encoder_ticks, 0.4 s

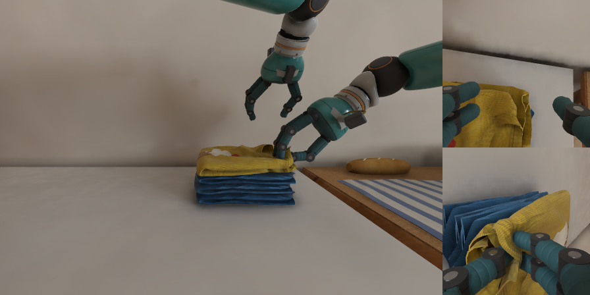R joints 93 74 -71 92 136 -53 -72, 557 -130 900, 4 76 -64, -7 64 76, 0, tips 0 -8 146, 12 4 148, -12 4 148. L joints 130 14 -83 55 -112 81 -11, 661 -123 989, 61 7 -79, 12 -99 0, 69, tips 0 44 146, 12 -42 147, -12 -43 147. Torso joints 394. Base. Head 0 10. Camera 190 0 977, 99 0 -17, 0 -100 0
3108,2893,1245,3099,3592,1447,1229,0,0,-8,146,12,4,148,-12,4,148,3528,2210,1105,2679,779,2964,1919,69,0,44,146,12,-42,147,-12,-43,147,394,0,0,2048,2048,2159

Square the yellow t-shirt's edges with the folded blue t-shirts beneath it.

3100,2895,1250,3097,3599,1446,1219,1,0,7,139,12,-8,142,-12,-10,141,3528,2210,1105,2679,779,2964,1919,70,0,44,146,12,-42,147,-12,-43,147,394,0,0,2048,2048,2160
